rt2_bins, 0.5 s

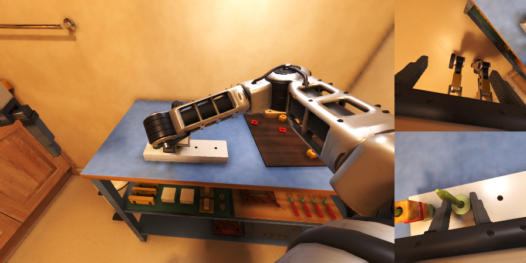R 492 -142 880, 54 -30 -79, -49 -87 -1, 34. L 397 169 1054, 0 0 -100, 0 -100 0, 110. Camera 116 -38 1256, 68 -34 -65, -44 -90 0

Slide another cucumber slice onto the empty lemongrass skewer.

0 128 128 125 126 129 128 179 128 128 128 128 128 128 0
